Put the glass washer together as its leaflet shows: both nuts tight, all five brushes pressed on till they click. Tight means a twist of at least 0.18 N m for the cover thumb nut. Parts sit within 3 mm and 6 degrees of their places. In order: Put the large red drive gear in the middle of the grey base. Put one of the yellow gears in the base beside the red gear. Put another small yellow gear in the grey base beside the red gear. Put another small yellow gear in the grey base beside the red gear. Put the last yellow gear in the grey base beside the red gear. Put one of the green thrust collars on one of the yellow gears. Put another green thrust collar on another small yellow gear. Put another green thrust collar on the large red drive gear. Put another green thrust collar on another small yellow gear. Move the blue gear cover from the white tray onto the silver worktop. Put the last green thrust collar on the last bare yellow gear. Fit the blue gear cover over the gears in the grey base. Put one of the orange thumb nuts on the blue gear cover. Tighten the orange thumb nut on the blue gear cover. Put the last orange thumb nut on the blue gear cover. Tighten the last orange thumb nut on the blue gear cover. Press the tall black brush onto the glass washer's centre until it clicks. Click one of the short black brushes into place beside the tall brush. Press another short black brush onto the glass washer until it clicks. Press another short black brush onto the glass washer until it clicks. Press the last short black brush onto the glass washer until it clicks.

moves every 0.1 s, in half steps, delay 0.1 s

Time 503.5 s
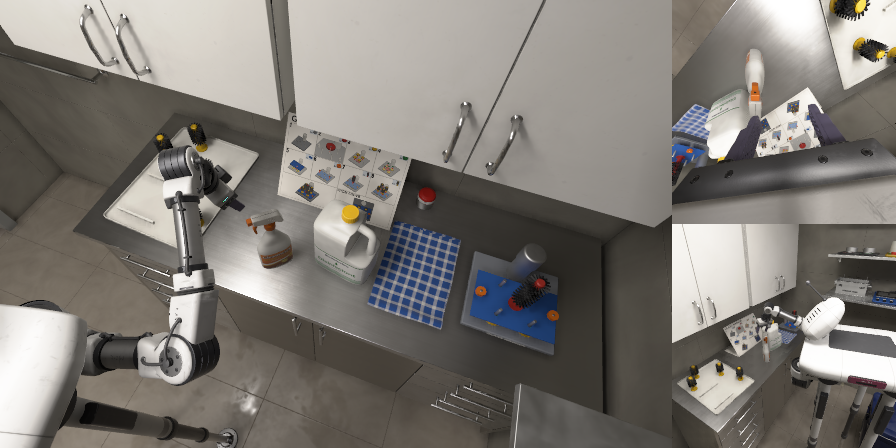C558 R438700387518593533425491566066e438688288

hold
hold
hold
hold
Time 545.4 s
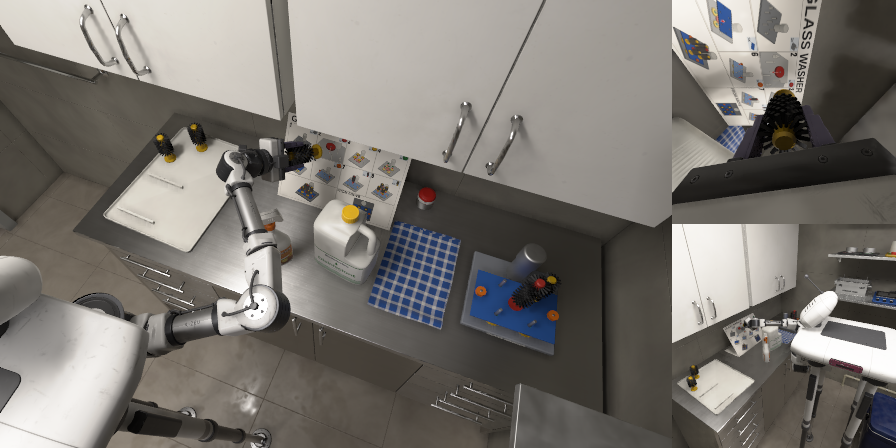C558 R482709435565544561497420560050e470694313

B528457476
B528457475
B527458476
B525460477
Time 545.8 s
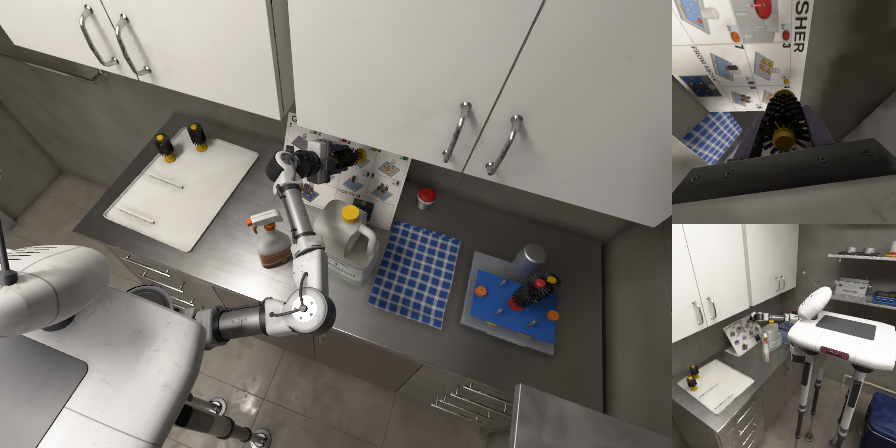C558 R515709433569544557501420561050e494694313

B523463479
B521468482
B517474485
B512482489
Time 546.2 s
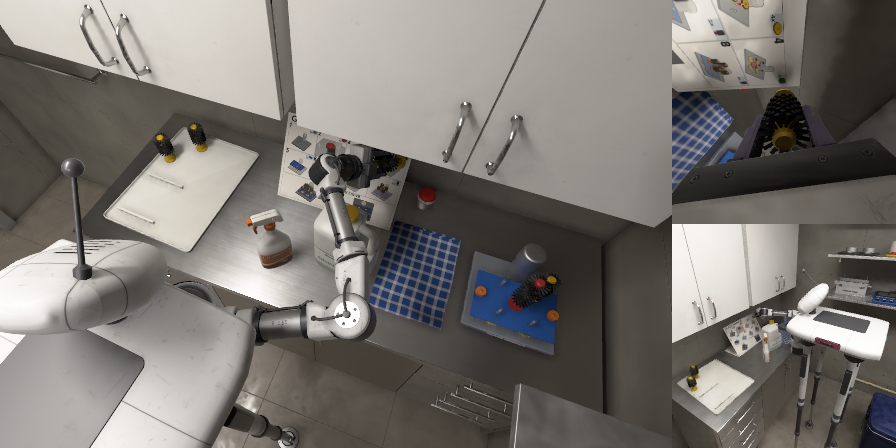C558 R540709430572544553504420560050e515694310

B507489493
B503495497
B501495498
B501491496
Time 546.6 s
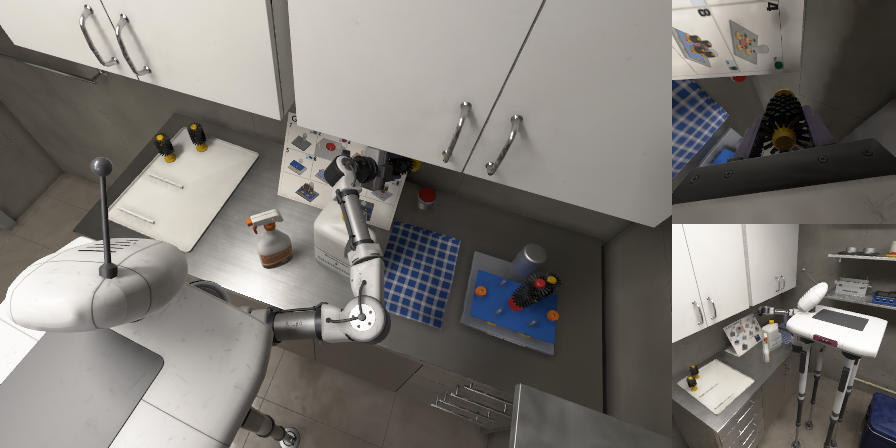C558 R550709428573544552506420560050e523694309

B503483492
B504476489
B504470486
B504466484
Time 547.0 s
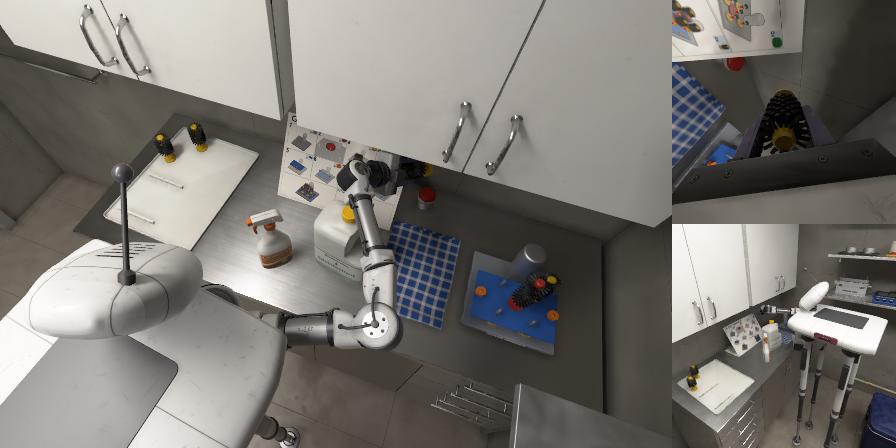C558 R559709424574544550507420560050e529694306

B505462482
B506459481
B506456479
B506455479
